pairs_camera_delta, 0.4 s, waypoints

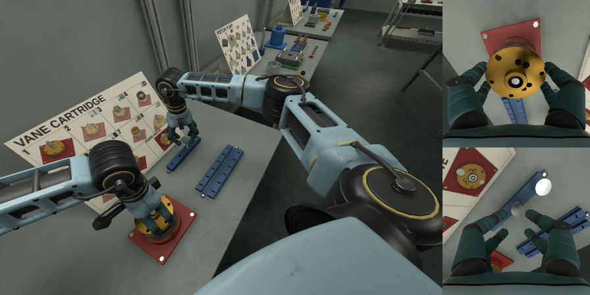R -139 -36 651, 0 65 76, 96 -21 18, 28, tips 18 -22 131, 19 22 131, -19 22 131, -19 -22 131. L -180 174 457, -1 65 76, -74 -52 43, 86, tips 19 50 131, 19 -52 131, -19 -52 132, -19 50 131. Base. Camera 570, 0 -65 -76

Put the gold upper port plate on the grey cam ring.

R: position x=+0 y=+0 z=+0 rotation rx=+0.1 ry=-0.5 rz=-0.7 grip=+1 thumb thumb_x=+0 thumb_y=+0 thumb_z=+0 index index_x=+0 index_y=+0 index_z=+0 middle middle_x=+0 middle_y=+0 middle_z=+0 ring ring_x=+0 ring_y=+0 ring_z=+0 | L: position x=+2 y=+1 z=+2 rotation rx=-0.4 ry=+0.4 rz=-0.2 grip=-14 thumb thumb_x=-1 thumb_y=-27 thumb_z=-2 index index_x=+3 index_y=+41 index_z=-4 middle middle_x=+3 middle_y=+40 middle_z=-4 ring ring_x=+3 ring_y=-39 ring_z=-4 | base forward=+0 left=+0 turn_left=+0.0
